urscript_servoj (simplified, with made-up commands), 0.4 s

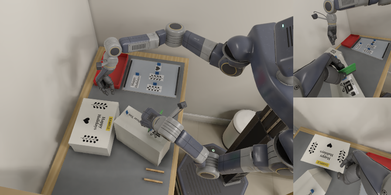R joints 46 86 -79 54 91 -77 44, 620 -303 239, -23 54 -81, 80 -37 -48, 8, tips 15 30 124, 15 64 125, 6 44 74, -10 40 66, -21 39 59. L joints -24 46 -2 94 33 -105 -2, 442 -96 276, -22 -22 -95, -62 79 -4, 1, tips 15 -38 124, 21 -54 125, 5 -55 125, -13 -54 121, -29 -52 109. Torso joints 676. Base. Camera 587 379 1209, -12 -53 -84, -98 21 1
right: servoj([0.8084, 1.5013, -1.3875, 0.9504, 1.5796, -1.3508, 0.7756])
right: rq_move(233)
right: set_thumb([0.015, 0.030, 0.124])
right: set_index([0.015, 0.064, 0.125])
right: set_middle([0.006, 0.044, 0.074])
right: set_ring([-0.010, 0.040, 0.066])
right: set_little([-0.021, 0.039, 0.059])
left: servoj([-0.4132, 0.8006, -0.0330, 1.6375, 0.5700, -1.8278, -0.0420])
left: rq_move(252)
left: set_thumb([0.015, -0.038, 0.124])
left: set_index([0.021, -0.054, 0.125])
left: set_middle([0.005, -0.055, 0.125])
left: set_ring([-0.013, -0.054, 0.121])
left: set_little([-0.029, -0.052, 0.109])
set_torso([0.676])
set_base([0.000, 0.000, 0.0000])

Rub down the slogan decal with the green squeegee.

right: set_index([0.015, 0.063, 0.125])
right: set_middle([0.006, 0.043, 0.074])
right: set_ring([-0.010, 0.040, 0.065])
left: servoj([-0.4142, 0.7914, -0.0440, 1.6075, 0.5512, -1.8277, -0.0332])
left: rq_move(255)
left: set_thumb([0.016, -0.054, 0.118])
left: set_index([0.020, -0.042, 0.121])
left: set_middle([0.005, -0.054, 0.125])
left: set_ring([-0.012, -0.053, 0.121])
left: set_little([-0.029, -0.051, 0.109])
set_base([0.000, 0.000, -0.0004])
